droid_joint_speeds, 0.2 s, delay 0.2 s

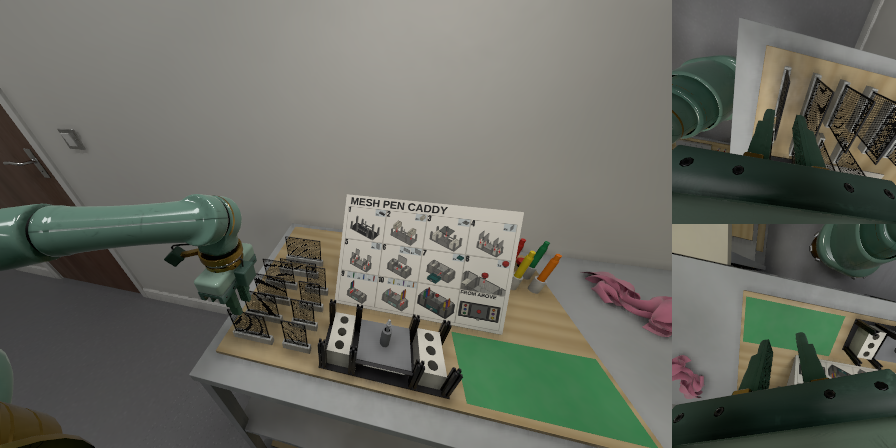R joints 132 62 -112 109 147 -116 47, 434 -327 281, -1 0 -100, -58 81 0, 29. L joints 103 80 -100 132 120 -104 6, 346 337 145, 0 0 -100, 98 19 0, 23. Torso joints 332. Base. Camera 150 35 547, 76 33 -56, 39 -92 0

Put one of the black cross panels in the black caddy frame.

[0.01, 0.01, 0.00, 0.01, 0.00, 0.00, 0.00, 0.74, -0.21, -0.04, -0.07, -0.04, -0.32, 0.24, -0.07, 0.79, 0.000, 0.000, 0.000, 0.00]
